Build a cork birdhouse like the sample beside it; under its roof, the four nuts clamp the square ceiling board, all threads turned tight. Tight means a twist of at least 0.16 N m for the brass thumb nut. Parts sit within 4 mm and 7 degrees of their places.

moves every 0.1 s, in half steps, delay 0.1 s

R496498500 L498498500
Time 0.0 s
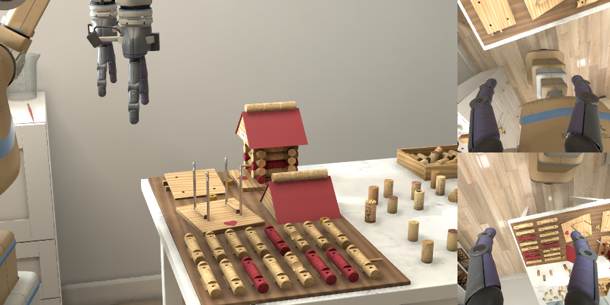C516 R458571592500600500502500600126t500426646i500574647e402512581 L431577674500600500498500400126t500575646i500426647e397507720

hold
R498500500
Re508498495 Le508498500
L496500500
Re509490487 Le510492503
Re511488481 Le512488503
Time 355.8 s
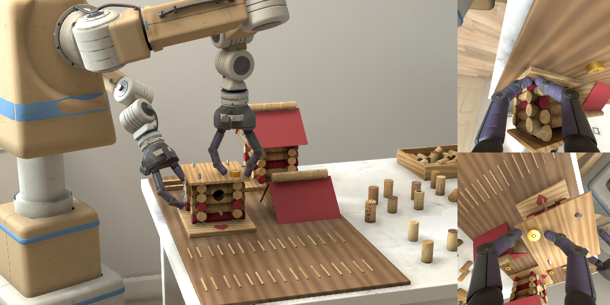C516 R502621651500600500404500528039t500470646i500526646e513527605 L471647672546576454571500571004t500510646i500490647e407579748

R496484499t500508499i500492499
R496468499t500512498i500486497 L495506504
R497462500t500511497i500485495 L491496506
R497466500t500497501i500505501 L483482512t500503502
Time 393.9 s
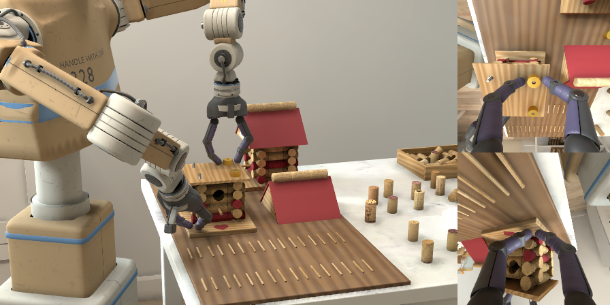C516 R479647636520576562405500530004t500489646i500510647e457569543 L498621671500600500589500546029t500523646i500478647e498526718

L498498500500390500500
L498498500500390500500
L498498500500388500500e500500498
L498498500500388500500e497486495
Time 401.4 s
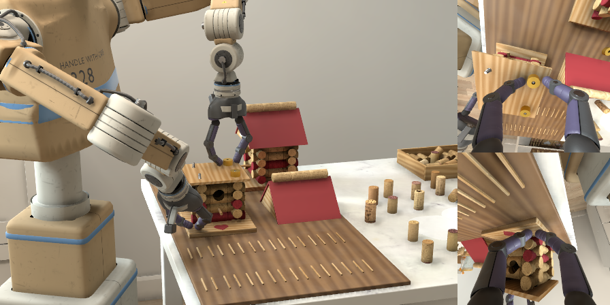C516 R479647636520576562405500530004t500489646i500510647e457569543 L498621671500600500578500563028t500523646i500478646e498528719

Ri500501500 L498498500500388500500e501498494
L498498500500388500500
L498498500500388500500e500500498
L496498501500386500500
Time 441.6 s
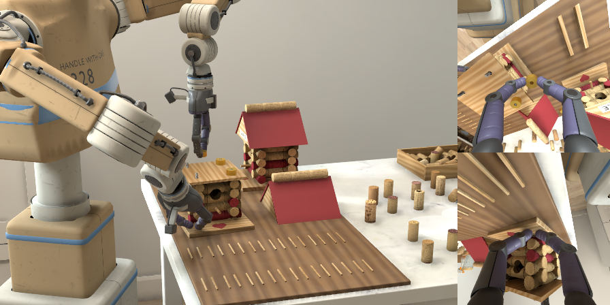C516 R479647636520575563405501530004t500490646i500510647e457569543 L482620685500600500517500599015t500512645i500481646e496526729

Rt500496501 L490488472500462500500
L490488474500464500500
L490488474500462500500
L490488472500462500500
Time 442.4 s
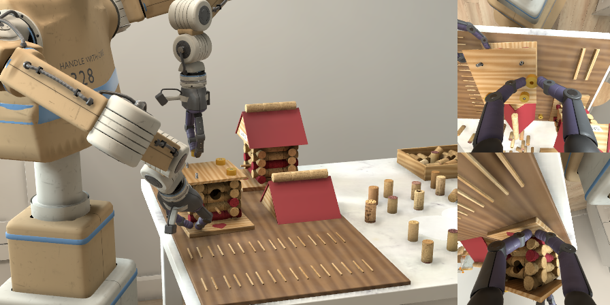C516 R479647636520575563405500530004t500489646i500509646e457569543 L479616673500600500462500593015t500512645i500481646e497522716

L491500479500472500500
L493506489500480500500
L495508497500488500500
Ri500501500 L498504498
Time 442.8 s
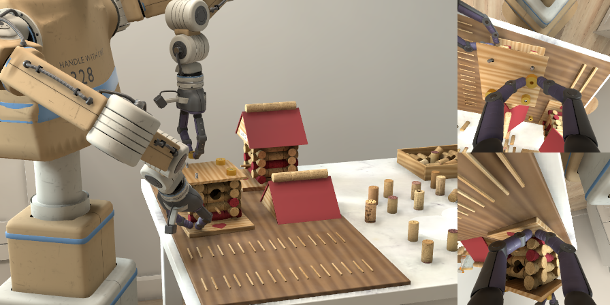C516 R479647636520575563405500530003t500490646i500510647e457569543 L477616669500600500445500584015t500512645i500481646e498523711

hold
hold
Rt500497501
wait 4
L487498495
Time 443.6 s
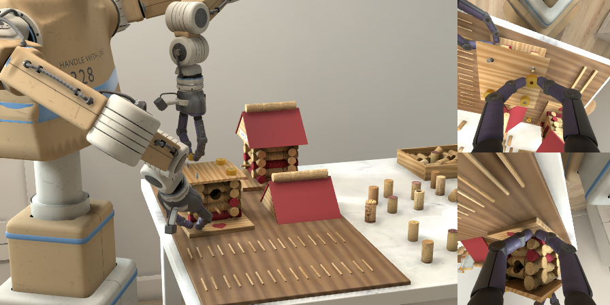C516 R479647636520575563405501530004t500490646i500510647e457569543 L477617669500600500445500583015t500512645i500481646e498523711

L475498491
L480502492
L489508496
L496510499
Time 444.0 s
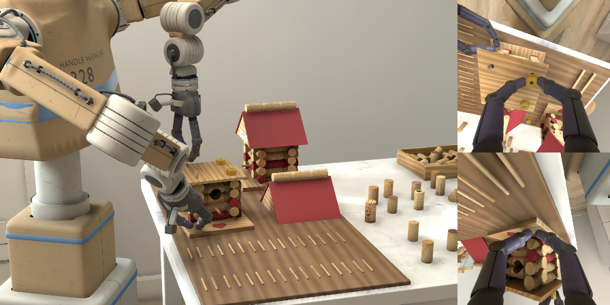C516 R479647636520575563405501530004t500490646i500510647e457569543 L474617668500600500445500583015t500512645i500481646e498524708

L498508500
hold
hold
L498498500
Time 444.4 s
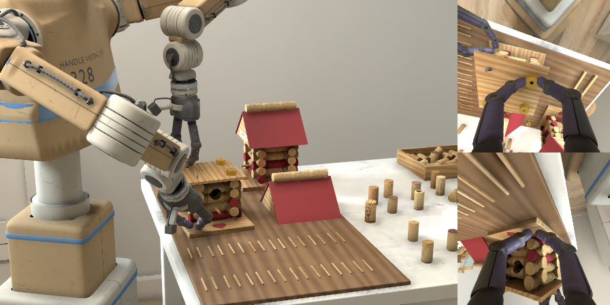C516 R479647636520575563405501530004t500490646i500510647e457569543 L474619668500600500445500583015t500512645i500481646e498525707

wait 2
L498500500
L498504500
L498504500
L498502500500508500500
L498500500500546500500
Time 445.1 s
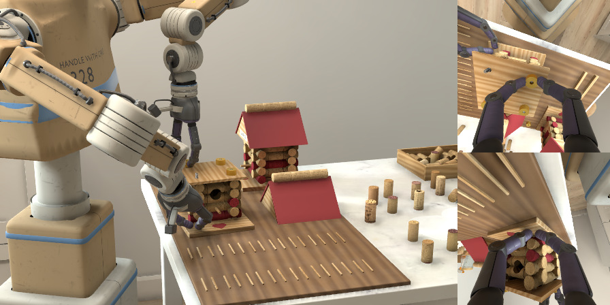C516 R479647636520575563405500530004t500490646i500510647e457569543 L474620667500600500445500584015t500512645i500481646e498526707

L498500500500586500500
L498500500500608500500e498496498
Ri500501501 L496500501500614500500
L496498499500614500500
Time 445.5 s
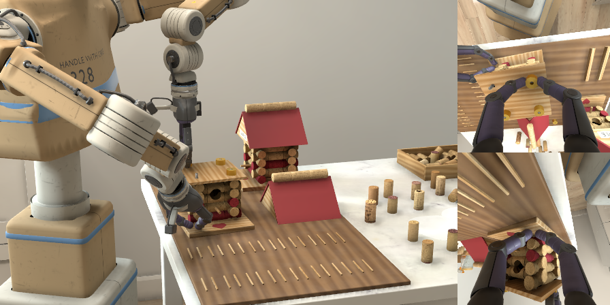C516 R479647636520575563405501530004t500490646i500510646e457569543 L474620668500600500505500600015t500513645i500481646e498526707

L496500499500614500500
L494500499500614500500
L494500501500616500500e500496500
Ri500502500 L494500501500614502500
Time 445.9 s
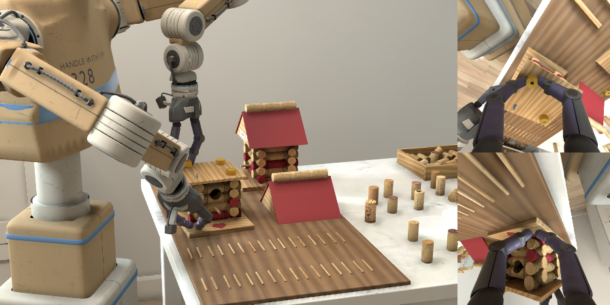C516 R479647636520575563405500530003t500490646i500510647e457569543 L474620668500600500576500564015t500514646i500482646e498525707

L494500501500616502500
L492500502500614500500
L492500502500612500500
Rt500496502i500501501 L493500504502614500500e499496496
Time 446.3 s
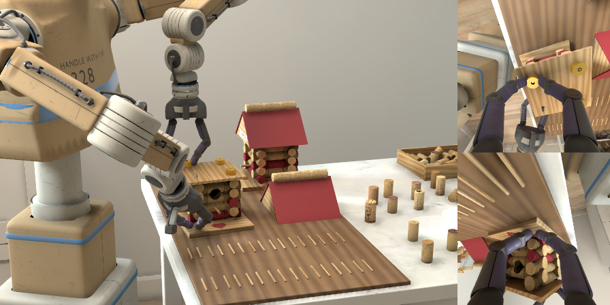C516 R479647636520575563405500530004t500490646i500511646e457569543 L475620667500600499599500487015t500515646i500483646e498525707

L493500504502616500500i500528486e499494496
L493500504500612502500e498498498
L495500505500614502500
L495500505500614500500
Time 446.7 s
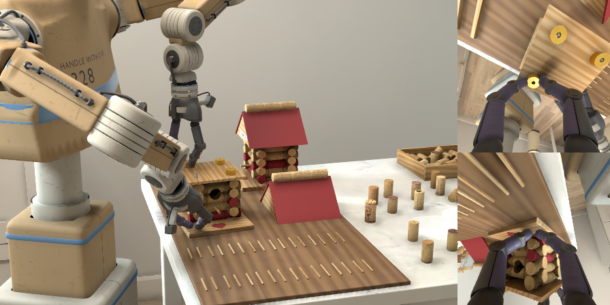C516 R479647636520575563405500530004t500490646i500510647e457569543 L474620667500600500557500418015t500515646i500484646e498524707

L493500506502616500500
Ri500501501 L493500506502616500500
L495500507502614502500e500500502
L495500507500616502500
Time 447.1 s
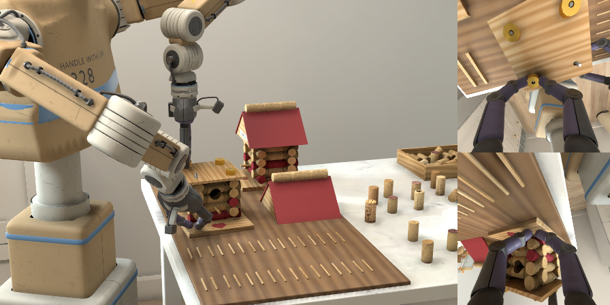C516 R479647636520575563405500530004t500490646i500510647e457569543 L474620667500600500477500403015t500515646i500484646e498524706

L495500507500614500500
L495500507502614500500e500496498
L495500507502614500500
L497500507502614500500
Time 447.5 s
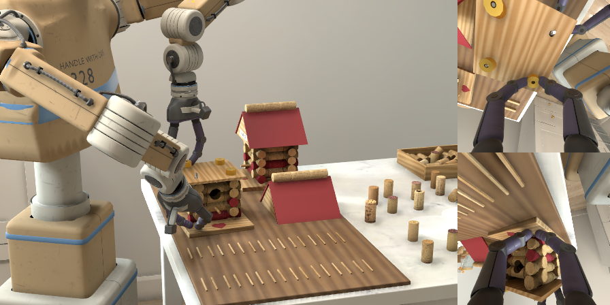C516 R479647636520575563405500530003t500490646i500510647e457569543 L474620667500600500413500451015t500515646i500484646e498523706

L497500507500614500500t500477489e498498500
L497500507500614500500
L499500506502606500500
Ri500502500 L499500504502568500500
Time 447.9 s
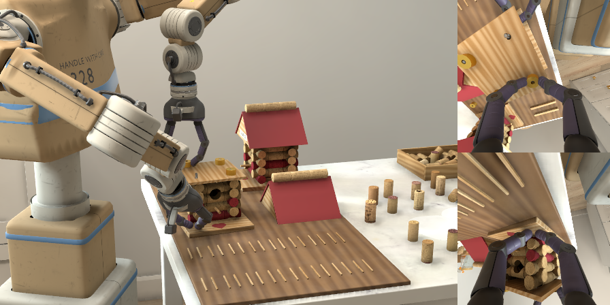C516 R479647636520575563405500530003t500490646i500510647e457569543 L474620667500600500405500530015t500514646i500483646e497523706

L499500504500528500500
hold
hold
L500500502t500484493i500523490
